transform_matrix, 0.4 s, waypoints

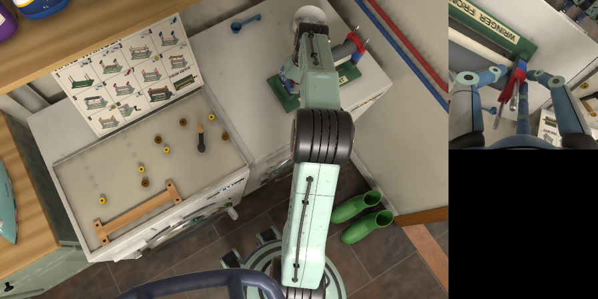R 461 -349 143, 3 -3 -100, 3 100 -3, 29, tips 0 -39 146, 12 7 147, -12 7 147. Base. Camera 126 104 1125, 25 -15 -96, -51 -86 0
matrix: -0.999 0.030 0.026 0.461 0.029 0.999 -0.032 -0.349 -0.027 -0.031 -0.999 0.143; gripper: 0.029; thumb: 0.000 -0.039 0.146; index: 0.012 0.007 0.147; middle: -0.012 0.007 0.147
base: 0.000 0.000 0.000

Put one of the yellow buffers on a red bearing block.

matrix: -0.999 0.030 0.026 0.462 0.029 0.999 -0.032 -0.347 -0.027 -0.031 -0.999 0.173; gripper: 0.028; thumb: 0.000 -0.038 0.145; index: 0.012 0.006 0.147; middle: -0.011 0.007 0.147
